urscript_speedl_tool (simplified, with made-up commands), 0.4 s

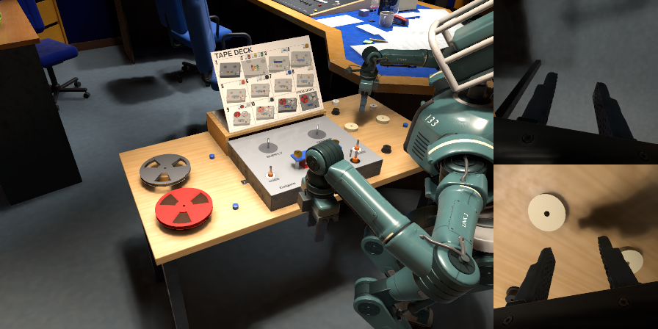R 469 739 1425, 0 100 0, 35 0 94, 50. L 150 660 644, 0 100 0, 24 0 -97, 41. Base. Camera 838, -1 59 81, 100 2 0

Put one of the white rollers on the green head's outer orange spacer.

right: speedl(in_tool([-0.043, 0.226, 0.035, 0.00, 0.00, 0.00]), a=5)
right: rq_move(140)
left: speedl(in_tool([0.000, 0.000, 0.000, 0.00, 0.00, 0.00]), a=5)
left: rq_move(159)
set_base([0.000, 0.000, 0.000])
